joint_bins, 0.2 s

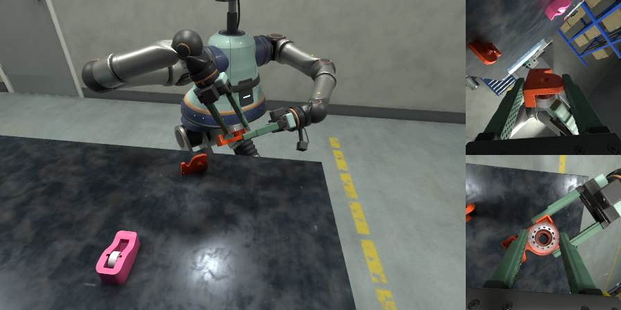R joints -47 104 75 112 -65 82 -93, 413 -282 181, 32 36 -88, 67 57 48, 46. L joints 88 -5 -93 55 -8 44 -123, 437 -271 153, -26 -95 -15, 75 -30 59, 56. Torso joints 190. Camera 890 -677 554, -62 50 -61, 62 78 2

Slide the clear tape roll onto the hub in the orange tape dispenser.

128 128 128 129 127 128 129 116 128 128 128 128 128 128 128 146 128
